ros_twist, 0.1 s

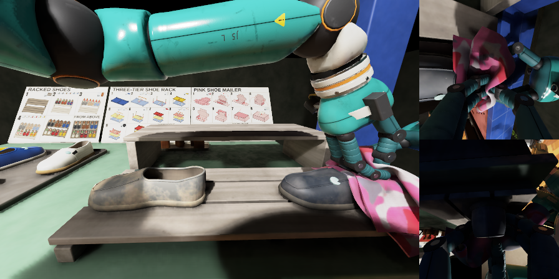R 422 -289 69, -2 75 -67, -100 -2 0, 47, tips 0 -32 145, 12 33 146, -12 32 146. L 411 -265 98, 3 -56 -82, 3 -82 57, 0, tips 0 7 146, 12 -5 147, -12 -3 147. Base. Head 0 15. Camera 190 0 203, 97 0 -26, 0 -100 0

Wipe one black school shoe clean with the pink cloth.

right_twist: {linear: {x: 0.000, y: 0.000, z: 0.000}, angular: {x: 0.00, y: 0.00, z: 0.00}}
right_gripper: {position: 0.033}
right_thumb: {thumb_x: 0.000, thumb_y: 0.000, thumb_z: 0.000}
right_index: {index_x: 0.000, index_y: 0.000, index_z: 0.000}
right_middle: {middle_x: 0.000, middle_y: 0.000, middle_z: 0.000}
left_twist: {linear: {x: 0.007, y: -0.081, z: -0.003}, angular: {x: -0.29, y: 0.00, z: 0.00}}
left_gripper: {position: 0.000}
left_thumb: {thumb_x: 0.000, thumb_y: 0.000, thumb_z: 0.000}
left_index: {index_x: 0.000, index_y: 0.000, index_z: 0.000}
left_middle: {middle_x: 0.000, middle_y: 0.000, middle_z: 0.000}
cmd_vel: {linear: {x: 0.000, y: 0.000}, angular: {z: 0.00}}
head: {pan: 0.00, tilt: 0.00}
